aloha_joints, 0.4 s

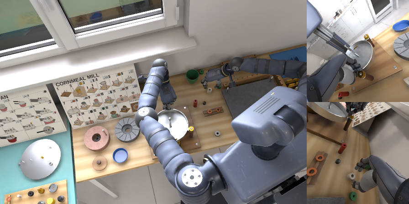R joints 53 52 -77 93 79 -39 -21, 528 -199 60, 0 0 -100, 58 82 0, 35, tips 15 22 124, 24 72 125, 6 72 125, -10 40 66, -21 39 60. L joints 74 6 -89 46 98 -112 -149, 524 89 124, -1 0 -100, 98 -21 -1, 0, tips 6 -53 117, 24 -58 126, 7 -58 126, -10 -42 57, -22 -42 51. Torso joints 750. Base. Camera -47 341 1307, 46 -15 -88, -46 -88 -9
[1.296, 0.105, -1.556, 0.810, 1.715, -1.948, -2.604, 0.00, 0.006, -0.053, 0.117, 0.024, -0.058, 0.126, 0.007, -0.058, 0.126, -0.010, -0.042, 0.057, -0.022, -0.042, 0.051, 0.926, 0.913, -1.342, 1.623, 1.384, -0.687, -0.363, 0.37, 0.015, 0.022, 0.124, 0.024, 0.072, 0.125, 0.006, 0.072, 0.125, -0.010, 0.040, 0.066, -0.021, 0.039, 0.060, 0.750, 0.000, 0.000, 0.000]

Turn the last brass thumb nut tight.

[1.298, 0.104, -1.557, 0.799, 1.704, -1.939, -2.612, 0.45, 0.016, -0.012, 0.124, 0.023, -0.074, 0.125, 0.007, -0.072, 0.125, -0.010, -0.040, 0.065, -0.021, -0.040, 0.056, 0.927, 0.912, -1.342, 1.624, 1.382, -0.688, -0.361, 0.37, 0.015, 0.022, 0.124, 0.024, 0.072, 0.125, 0.006, 0.072, 0.125, -0.010, 0.041, 0.066, -0.021, 0.039, 0.060, 0.749, 0.000, 0.000, 0.000]
